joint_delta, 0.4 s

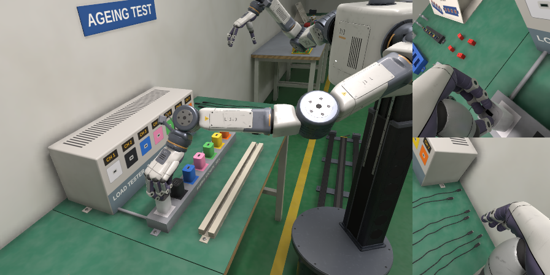R joints -27 67 69 123 83 -97 12, 354 -485 344, 0 0 -100, 100 0 0, 96, tips 15 -12 123, 21 106 124, 4 106 125, -13 107 122, -28 104 102. L joints 67 12 -54 39 21 -69 60, 786 229 101, 1 0 -100, -83 -55 -1, 8, tips 15 -35 124, 24 -57 125, 6 -58 125, -10 -40 66, -21 -39 60. Torso joints 721. Base. Camera 725 856 608, -10 -87 -49, -99 16 -7

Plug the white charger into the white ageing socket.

R499508493497499506505500 L494479498444495540498492t502480493i498509497m499509496r500499495l500500497 T499 B500500500
